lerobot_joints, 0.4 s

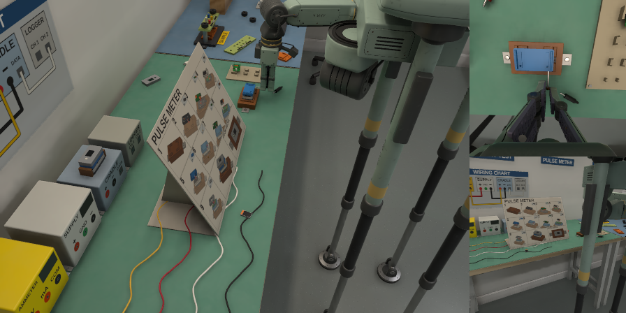R joints 115 90 -82 140 -84 94 -157, 447 -222 815, 1 1 -100, 3 -100 -1, 6. Torso joints 601. Base. Camera 330 922 1550, 14 -72 -68, -98 -20 1
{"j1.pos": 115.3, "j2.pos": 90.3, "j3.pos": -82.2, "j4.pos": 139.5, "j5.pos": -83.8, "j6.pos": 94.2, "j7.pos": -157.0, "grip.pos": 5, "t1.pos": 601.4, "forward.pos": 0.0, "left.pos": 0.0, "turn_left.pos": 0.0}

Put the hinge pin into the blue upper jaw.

{"j1.pos": 113.6, "j2.pos": 90.3, "j3.pos": -82.3, "j4.pos": 138.5, "j5.pos": -84.1, "j6.pos": 93.9, "j7.pos": -156.8, "grip.pos": 0, "t1.pos": 601.4, "forward.pos": 0.0, "left.pos": 0.0, "turn_left.pos": 0.0}
